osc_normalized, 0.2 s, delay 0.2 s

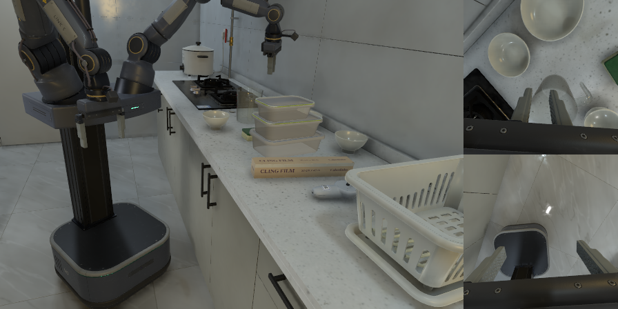R 398 -200 909, 0 0 -100, 0 -100 0, 110. L 497 530 1065, -5 14 -99, 30 -94 -15, 26. Base. Camera 1257 -654 1264, -57 72 -39, 77 64 6

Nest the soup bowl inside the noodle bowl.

[0.000, 0.000, 0.000, 0.000, 0.000, 0.000, -1.00, 0.034, 0.099, -0.211, 0.020, 0.008, 0.054, 0.53, 0.000, 0.000, 0.000]
